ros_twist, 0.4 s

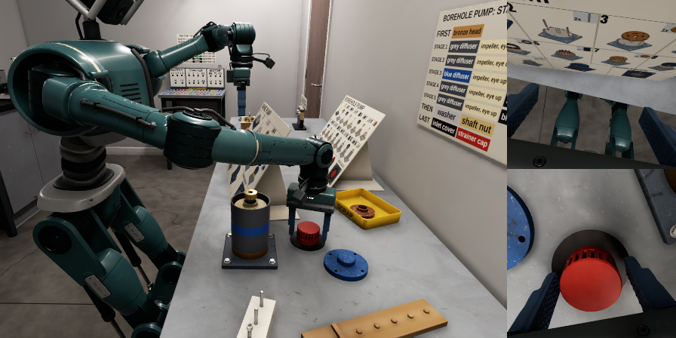R 575 -196 28, -1 -1 -100, -95 30 0, 70. L 404 101 280, 0 0 -100, 0 -100 0, 110. Base. Camera 425 -850 457, 2 93 -37, 100 -1 1

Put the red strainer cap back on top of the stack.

right_twist: {linear: {x: 0.000, y: 0.000, z: -0.001}, angular: {x: 0.00, y: 0.00, z: 0.00}}
right_gripper: {position: 0.052}
left_twist: {linear: {x: 0.000, y: 0.000, z: 0.000}, angular: {x: 0.00, y: 0.00, z: 0.00}}
left_gripper: {position: 0.110}
cmd_vel: {linear: {x: 0.000, y: 0.000}, angular: {z: 0.000}}
